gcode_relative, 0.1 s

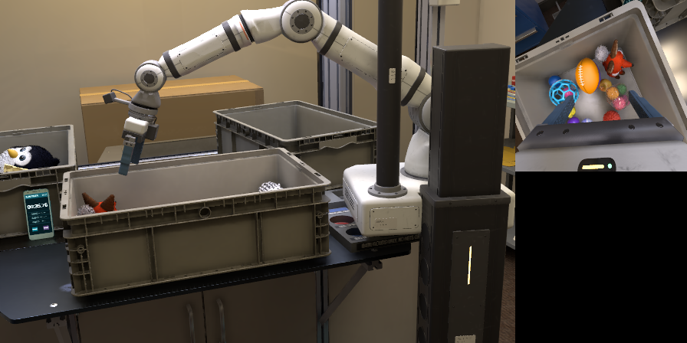R 45 757 236, -1 32 -95, 100 -8 -3, 102. Base. Camera -1403 472 626, 96 -2 -28, -3 -100 -5

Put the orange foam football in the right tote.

G91 G1 X-8.9 Y11.2 Z-15.9 A0.4 B-0.5 C1.4 S102.0
